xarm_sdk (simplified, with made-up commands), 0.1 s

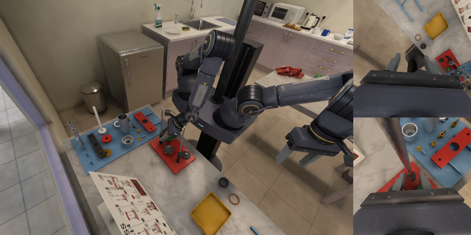R 352 -54 79, 48 -39 -79, -64 -77 -1, 38. L 252 441 365, 0 0 -100, 65 -76 0, 63. Base. Camera 713 362 762, -53 -48 -70, -73 67 9
right.set_servo_cartesian([351.5, -54.4, 79.0, -179.6, -38.0, -40.1])
right.set_gripper_position(296)
left.set_servo_cartesian([252.5, 441.4, 365.3, -180.0, 0.1, 40.3])
left.set_gripper_position(488)
base.move(0.0, 0.0, 0.0)

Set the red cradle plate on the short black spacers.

right.set_servo_cartesian([348.4, -52.6, 83.6, -179.6, -38.0, -40.1])
left.set_servo_cartesian([252.6, 441.4, 365.3, -180.0, 0.1, 40.3])
base.move(0.1, 0.0, 0.0)
